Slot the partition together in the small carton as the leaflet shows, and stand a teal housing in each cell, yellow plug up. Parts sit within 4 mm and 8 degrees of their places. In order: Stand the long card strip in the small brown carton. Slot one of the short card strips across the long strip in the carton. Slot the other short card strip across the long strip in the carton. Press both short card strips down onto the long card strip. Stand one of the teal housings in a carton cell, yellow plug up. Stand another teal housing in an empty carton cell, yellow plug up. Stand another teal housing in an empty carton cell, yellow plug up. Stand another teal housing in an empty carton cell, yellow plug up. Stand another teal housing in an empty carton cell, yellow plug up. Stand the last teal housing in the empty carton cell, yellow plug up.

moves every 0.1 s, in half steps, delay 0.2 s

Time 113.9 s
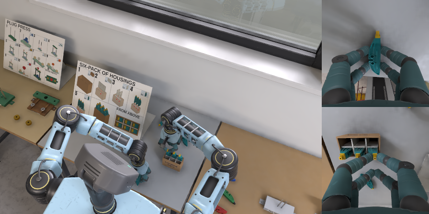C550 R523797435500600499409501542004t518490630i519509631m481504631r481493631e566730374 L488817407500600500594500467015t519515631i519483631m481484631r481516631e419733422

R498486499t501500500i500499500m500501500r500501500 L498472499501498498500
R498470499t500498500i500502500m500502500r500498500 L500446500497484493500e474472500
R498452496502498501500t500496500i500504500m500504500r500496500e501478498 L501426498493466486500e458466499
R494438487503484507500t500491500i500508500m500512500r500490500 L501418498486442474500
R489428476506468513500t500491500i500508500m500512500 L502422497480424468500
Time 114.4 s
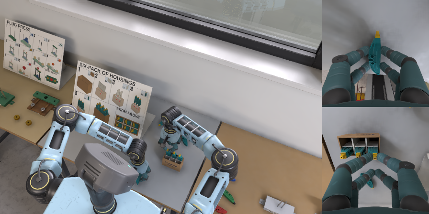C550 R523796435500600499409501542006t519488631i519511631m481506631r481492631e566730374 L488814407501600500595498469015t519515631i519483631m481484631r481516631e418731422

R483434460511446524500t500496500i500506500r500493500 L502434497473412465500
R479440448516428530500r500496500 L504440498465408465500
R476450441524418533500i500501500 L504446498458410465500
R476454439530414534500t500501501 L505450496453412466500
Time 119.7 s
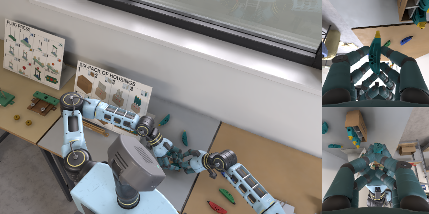C550 R535772401440571538446499416000t519494630i519505630m481506630r481494630e607739315 L528783404559571461555500583016t519515631i519483631m481484631r481516631e421733439

R517510489506488487500 L449468531506500509500t500505500i500495500m500495500r500505500
R521500490512474474500t500505498i500494497m500492497r500508497 L424474546514500519500t500510500i500491499m500490500r500510500
R512492500518458459500t500506497i500492496m500491496r500509496 L396488563523500534500t500508500i500493499m500493500r500507500
R498488513521444447500t500508496i500490495m500490495r500510495 L378504576530500546500i500496499m500496500
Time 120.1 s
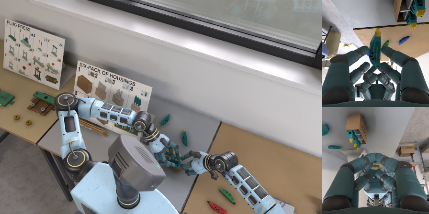C550 R537774400441572537449502414000t519494631i519506630m481506630r481494630e607740314 L523779407557573462555500584024t519519631i519479632m481480631r481519631e417732438

R485488526521432442500i500489494m500489494r500511494 L366518584535500556500t500501500i500499500
R479486532521426439500m500489495r500511495 L362526589539500561500
R478486533517422442500m500489495 L363528587539500561500e473486482
R476486532513420444500t500502499i500497499m500497499r500503499 L371526583538500559500
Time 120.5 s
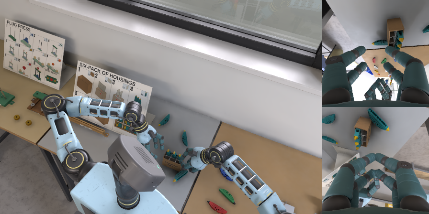C550 R537773402453583528482522404000t519495630i519506630m481505630r481494630e606737322 L503780420538589476555500584036t519526631i519474631m481474631r481525631e407729433

R476486532509418446500i500498499m500498499r500502499 L391522567534500551500
R475486531505416448500t500501499 L417518550527500539500
R475488531502414453500 L449510531517500525500
R475490531498414456500 L474506514
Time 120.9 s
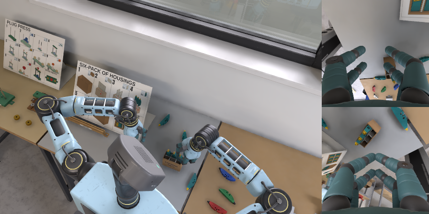C550 R534771408471594517534527410000t519494630i519507630m481506630r481493630e601731339 L483785433509599495555500584035t519526631i519474631m481474631r481525631e402728430

R476490530493414460500
R479494529491420463500
R484506521492436473500
R490518512493458481500
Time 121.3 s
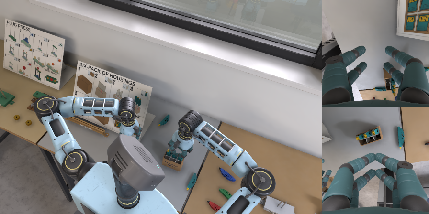C550 R530769413490599505577511437000t519493630i519507630m481506630r481493630e590725354 L478786437501600500555500584035t519526631i519474631m481474631r481525631e401728430

R495518504497478491500
hold
hold
L499498497
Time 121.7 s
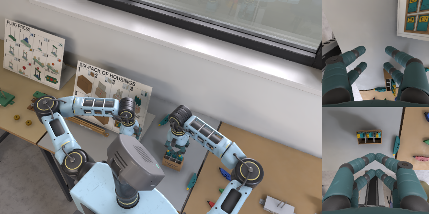C550 R529772416500600499591500458000t519493630i519507630m481506630r481493630e582724361 L478786437501600500555500584035t519526631i519474631m481474631r481525631e402728430

hold
hold
R503502466t500501500i500499499m500499499r500501499 L529500507500512500500t500504500i500496500m500496500r500504500
R506506437t500493500i500507500m500506500r500494500e534498470 L562500519502524501500
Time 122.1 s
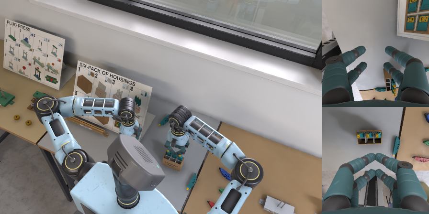C550 R529772416500600500591500458000t519493630i519507630m481506630r481493630e582724361 L478786436501600500555500584035t519526631i519474631m481474631r481525631e401728430

R510510420t500485501i500515501m500514501r500486501e544496459 L601502533502540501500i500497500r500504500
R510510423t500484501i500516501m500516501r500484501e540500462 L629506544502550501500
R506506447499500502500 L644512550501558498500
R501502469t500495500 L649518553501560498500
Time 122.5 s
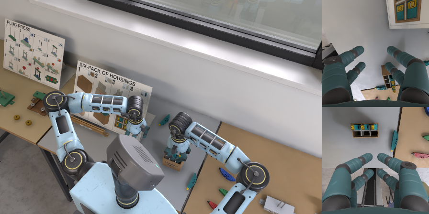C550 R529773407500600500591500458015t519484631i519515631m481514631r481486631e586724357 L488786440500600500566500575042t519529631i519471631m481471631r481529631e410727434

R499500487t500499500i500502500r500498500 L651524551501562498500
L649532550504562498500e656510510
L647544549504560498500
L643554549504558498500
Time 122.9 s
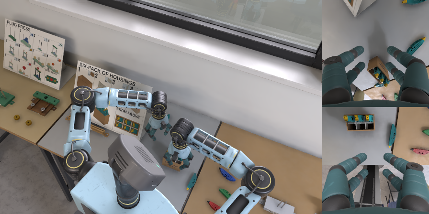C550 R530774402500600500591500458031t519477631i519523631m481523631r481477631e589724354 L512789449499600499587501549042t519529631i519471631m481471631r481529631e434726441

L632566546502554497500
L617574541502548497500
L584574529502534497500
L549566516504520498500
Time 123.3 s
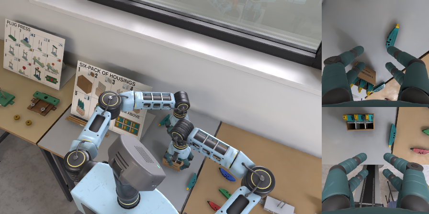C550 R530774402500600500591500458030t519477631i519523631m481523631r481477631e589724354 L535799457499600499598501518042t519529631i519471631m481471631r481529631e459731439

L520544506504510498500
hold
hold
L498502499
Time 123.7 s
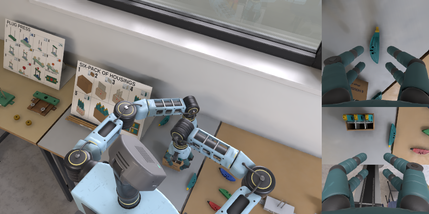C550 R530774402500600500591500458030t519477631i519523631m481523631r481477631e589724354 L544809460499600500600501506042t519529631i519471631m481471631r481529631e474738433

hold
hold
L496522499t500495500i500505500m500505500r500495500
L494542501501498498500
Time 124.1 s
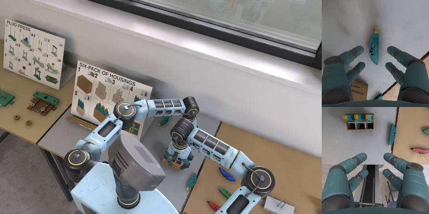C550 R530774402500600500591500458030t519477631i519523631m481523631r481477631e589724354 L544809460500600500600500506042t519529631i519471631m481471631r481529631e474739433

L494550501t500495500i500505500m500505500
L496540499t500494500i500505500m500505500r500495500
L497524498500500500500t500495500i500505500m500505500r500495500
Lt500494500i500505500m500505500
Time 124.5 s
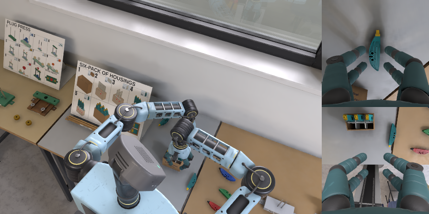C550 R530774402500600500591500458030t519477631i519523631m481523631r481477631e589724354 L544815461500600500600500507033t519524631i519475631m481475631r481525631e474741433

Lt500494500i500505500m500505500r500496500
L499500497t500494500i500505500m500505500r500496500
Lt500494500i500505500m500505500r500496500
Lt500499500i500501500m500505500r500496500
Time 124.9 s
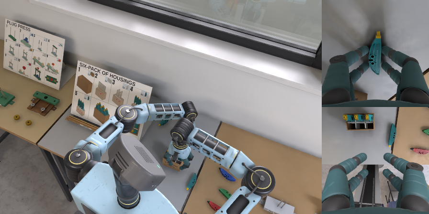C550 R530774402500600500591500458030t519477631i519523631m481523631r481477631e589724354 L543817461500600500600500507020t519517631i519481631m481481631r481520631e474743432

Lm500503500r500496501
Lt500496499i500505499m500504499r500497500
R501494498503506502500t500503499i500497499m500496499r500504499 L497494498t500492497i500510497m500508497r500493497
R503486495506516506500t500506498i500492498m500491498r500509498 L497484498t500489496i500515495m500513495r500488495
R507474493507532514500t500502499i500497499m500497499r500503499 L496456492499506497500i500515494m500514494r500487494
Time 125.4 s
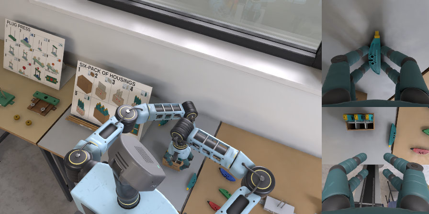C550 R530774402500600500591500458030t519477631i519523631m481523631r481477631e589724354 L544817461500600500600500507017t519515632i519482632m481483632r481517632e475743432

R510462488508550520500t500504499i500494498m500494498r500506498 L495422482497518493500r500488495
R514454486508562527500t500500501i500500501m500499500r500501500 L488392463494538487500
R514448486509568530500t500503500i500495499m500494499r500506499 L482378440492564480500
R514448486507570533500t500498501i500503502m500503502r500496502 L475376421490584472500
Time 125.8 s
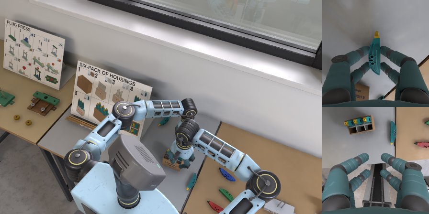C550 R531769401492600505581509442020t519481630i519518629m481517630r481483630e592724350 L543810460502600499600498501015t519514631i519483631m481484631r481516631e472740434

R514448486503570535500i500503501 L470384411491596466500
R514448486502568537500 L470394408494600462500
R514448486498568539500 L470402408499600458500
R514450486495566540500r500499500e526498436 L471410406503598456500
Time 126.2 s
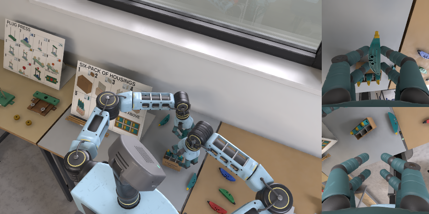C550 R533761399477596515549524416022t519480631i519519631m481518631r481481631e599724340 L540791447516598491589482458015t519514631i519483631m481484631r481516631e457732440

R513450487493566543500m500501500e523502436 L472418408508598452500e423498507
R513450487490564544500e520504437 L471424406511596450500e430500504
R512450489488562547500 L472428408515594448500
R510452488485560548500 L472432408519590446500
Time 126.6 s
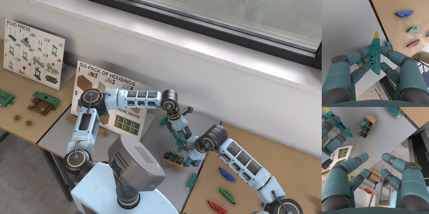C550 R536752397463590525507529405024t519480631i519520631m481520631r481480631e604724330 L536776432532593481547467418015t519514631i519483631m481485631r481516631e443730442

R509454489484558549500 L472436408523588443500
R507458490483556548500 L471440409527584441500
R504464493481550547500 L471444409528580439500
R498478496485538538500 L475452419526570446500
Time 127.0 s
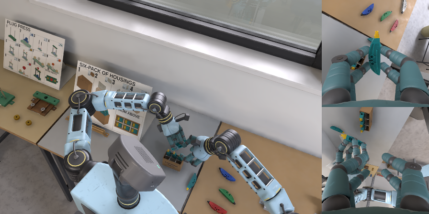C550 R537744396450580533468518407024t519480631i519520631m481520631r481480631e606725320 L532765417547583471491472404015t519514631i519483631m481485631r481516631e432731441

R488498504490524527500 L481462435524556453500
R486508507 L486474455516538468500
R488510507498506506500 L492486476509522482500
R493504503499502502500 L495492489503510492500
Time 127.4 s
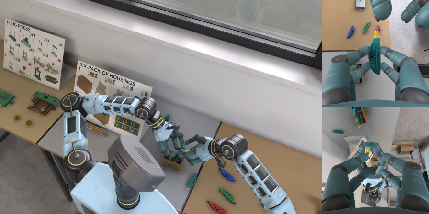C550 R537741396442571538447502415024t519480631i519520631m481520631r481480631e607727314 L528757405558573463451495413015t519514631i519483631m481485631r481516631e424734440

hold
hold
L499500497
R497502498t500505500i500496500m500494500r500505500
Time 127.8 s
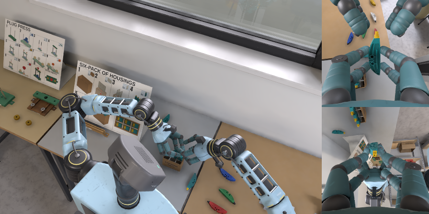C550 R536742397441571539445500416024t519480631i519520631m481520631r481480631e607728314 L528756403559571461445500416015t519514631i519483631m481485631r481516631e422735440

R489510505496498502500
R482520512494496506500t500505500i500496500m500494500r500505500
R484518513494496506500t500505500i500496500m500494500r500505500
Rt500505500i500496500m500494500r500505500
Rt500505500i500496500m500494500r500505500
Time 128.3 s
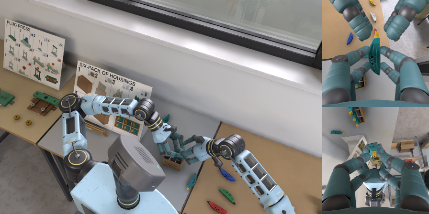C550 R535743397440571537446498416016t519484631i519516631m481515631r481484631e607728316 L528756403559570461445500416015t519514631i519483631m481485631r481516631e422735440

R497500498t500505500i500496500m500494500r500505500
Rt499500500i500496500m500494500r500505500
Rt500499500i500496500r500505500
Rt500501500i500499500m500499500
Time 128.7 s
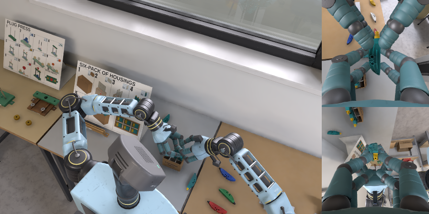C550 R533745399438570535447496415007t519489631i519512631m481509631r481489631e607729318 L528756403559570461445500416015t519514631i519483631m481484631r481516631e422735440

Rt500506498i500496498m500495497r500505497
Rt500510496i500492496m500490494r500509495
Rt500511495i500488494m500486492r500512493
Rt500509496m500487493 L498496499t500495499i500507498m500507498r500494498
Rm500488494 L494494501t500499500i500499500m500499500r500501500
R503504495i500488495 L489486505t500502500i500498500m500498500r500502500
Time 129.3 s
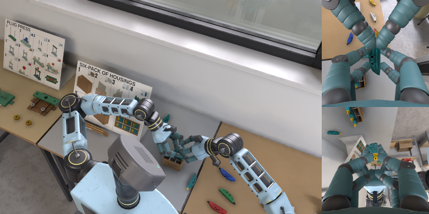C550 R533745399438570535447496415004t519491631i519511631m481505630r481493630e607729318 L528756403559570461445500417015t519514631i519483631m481484631r481516631e422735440

R507510493 L479476510t500504500i500496500m500496500r500504500
R515516491494506498500 L461466515506500506500t500511499i500491500m500491500r500510500
R524518497481516497500 L437458516512500518500i500492500r500509500
R522524510464532493500 L409454512525500535500t500506500i500495500m500494500r500505500e478446490
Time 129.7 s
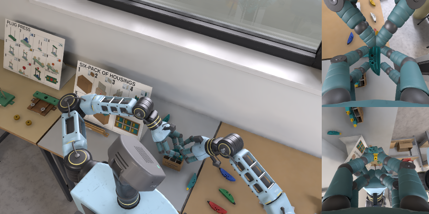C550 R534746398438570535447496415004t518491631i519511631m481504630r481493630e607729317 L527754404559570461445500416020t519517632i519481631m481482631r481519631e421735439

R513532530447548489500 L380458505536500557500
R500538548438562485500 L365464497546500571500
R490540558436572481500 L362472495551500579500
R485542562439578476500 L377478493548500572500
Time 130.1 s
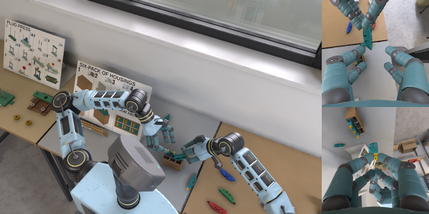C550 R537750400445577531436484425004t518491631i519511631m481504630r481493630e607727320 L514748406547583469445500416036t519526631i519474631m481475631r481526631e417728438

R485542562443582474500e437440610 L401482494540500560500
R484544564449584471500 L432486494527500542500
R484544564456586469500 L462492496
R483544563460586466500 L482496498507500512500
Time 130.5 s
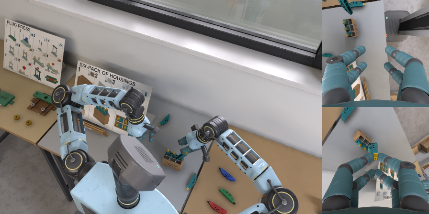C550 R536757409465592519410472466004t518491631i519511631m481504630r481493630e600719338 L493744406511599494445501416036t519526631i519474631m481474631r481526631e421718437

R484546561465584465500
R486546551475572469500
R490546537485552476500
R494538520494532484500 L501500496
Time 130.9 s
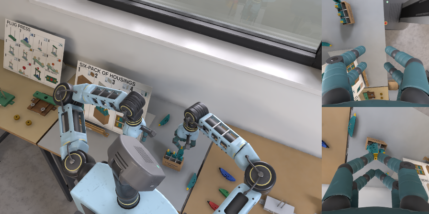C550 R534765420488599506402487518004t518491631i519511631m481504630r481493630e585712354 L487743406501600500445501416036t519526631i519474631m481474631r481526631e423715437

hold
hold
hold
R499500497500500500500
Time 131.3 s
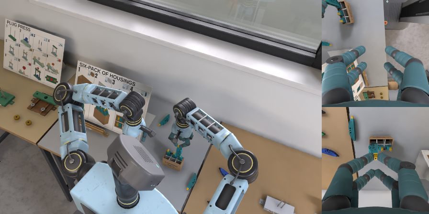C550 R533771425500600500409500541004t518491631i519511631m481504630r481493630e577712362 L487744406501600500445500416036t519526631i519474631m481474631r481526631e423715437

hold
hold
hold
hold
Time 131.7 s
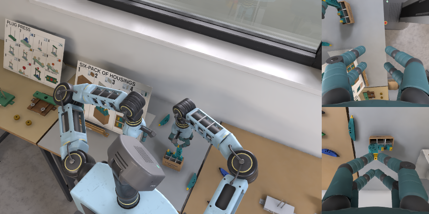C550 R533772425500600500409501542004t518491631i519511631m481504630r481493630e576712362 L487744406501600500445500416036t519526631i519474631m481474631r481526631e423715437

R501498496 L502498494
hold
R501498496 L502500494
hold
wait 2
